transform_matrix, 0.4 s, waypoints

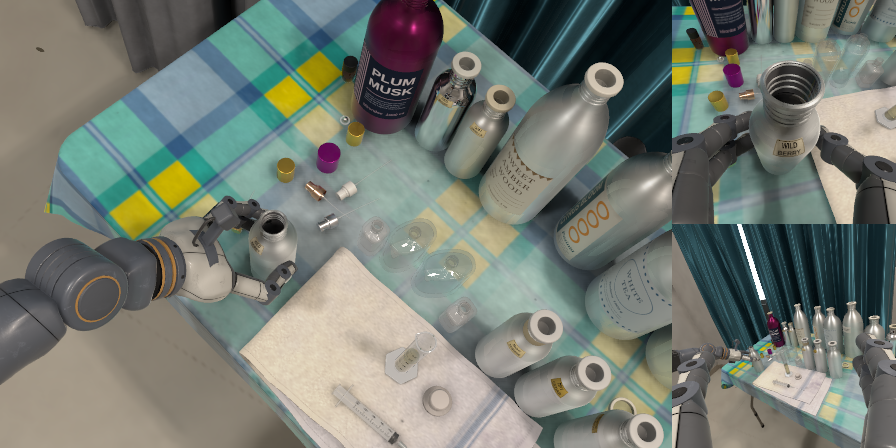R 490 -402 394, 78 63 -7, 60 -77 -20, 126, tips 0 -75 146, 12 74 147, -12 74 147. L 759 130 92, 75 -20 -63, -23 -97 3, 48, tips 0 32 145, 12 -32 147, -12 -34 147. Camera 575 -61 830, 32 20 -93, 71 -70 10
right matrix: 0.183 0.604 0.776 0.490 -0.116 -0.770 0.627 -0.402 0.976 -0.205 -0.071 0.394; gripper: 0.126; thumb: 0.000 -0.075 0.146; index: 0.012 0.074 0.147; middle: -0.012 0.074 0.147
left matrix: 0.617 -0.228 0.753 0.759 -0.121 -0.973 -0.195 0.130 0.777 0.030 -0.628 0.092; gripper: 0.048; thumb: 0.000 0.032 0.145; index: 0.012 -0.032 0.147; middle: -0.012 -0.034 0.147

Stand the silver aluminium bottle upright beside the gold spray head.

right matrix: 0.182 0.604 0.776 0.489 -0.116 -0.770 0.627 -0.402 0.976 -0.204 -0.070 0.394
left matrix: 0.617 -0.228 0.753 0.759 -0.121 -0.973 -0.196 0.129 0.777 0.030 -0.629 0.092; gripper: 0.035; thumb: 0.000 0.034 0.145; index: 0.012 -0.033 0.147; middle: -0.012 -0.035 0.147
